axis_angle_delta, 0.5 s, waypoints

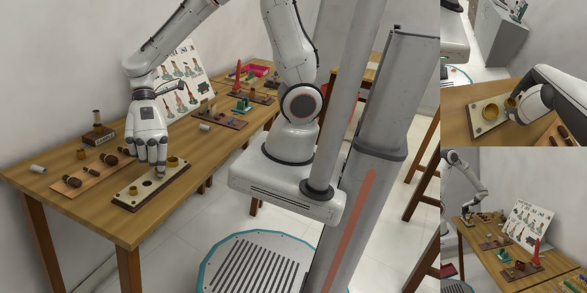R 365 259 42, -7 -2 -100, -66 75 3, 14, tips 22 41 176, 22 90 179, 9 63 89, -14 60 80, -31 59 73. Base. Camera -88 844 535, 36 -79 -49, -89 -45 8

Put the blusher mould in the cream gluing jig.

position: 1.0 0.8 1.6; rotation: -0.18 0.35 -0.92 3.6; gripper: 2.6; thumb: 0.0 -1.0 0.0; index: -0.1 1.1 -0.1; middle: 0.0 -0.1 0.6; ring: 0.0 -0.1 0.2; little: 0.1 -0.2 0.3
base: 0.0 0.0 0.0
